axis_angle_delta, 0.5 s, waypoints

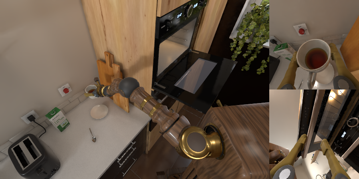R 414 -121 1114, 37 49 79, 56 56 -60, 44. L 584 720 1160, 54 71 -45, 80 -60 0, 87. Camera -158 437 1901, 69 -3 -72, -8 -100 -4

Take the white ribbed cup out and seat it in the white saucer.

right position: 0.0 0.0 -12.8; rotation: 0.81 -0.51 -0.27 0.1
left position: 0.0 0.0 -12.8; rotation: -0.58 -0.25 -0.77 0.4; gripper: 7.7
